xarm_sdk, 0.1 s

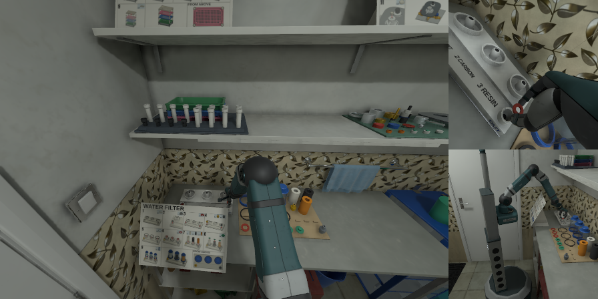R 641 -52 93, 0 0 -100, 99 -11 0, 10, tips 15 29 124, 16 63 125, 7 44 65. Base. Camera 27 149 847, 83 -23 -50, -27 -96 0
arm.set_servo_cartesian([641.0, -52.0, 92.6, -180.0, 0.0, 83.4])
arm.set_gripper_position(85)
arm.move_thumb(15.2, 28.6, 124.1)
arm.move_index(15.7, 62.7, 124.9)
arm.move_middle(6.5, 43.7, 65.3)
base.move(0.0, 0.0, 0.0)

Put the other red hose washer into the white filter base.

arm.set_servo_cartesian([641.0, -52.0, 85.5, -179.9, 0.0, 83.4])
arm.set_gripper_position(0)
arm.move_thumb(16.1, 34.5, 122.2)
arm.move_index(16.4, 57.9, 123.9)
arm.move_middle(6.5, 43.7, 65.2)
base.move(0.2, 0.0, 0.0)
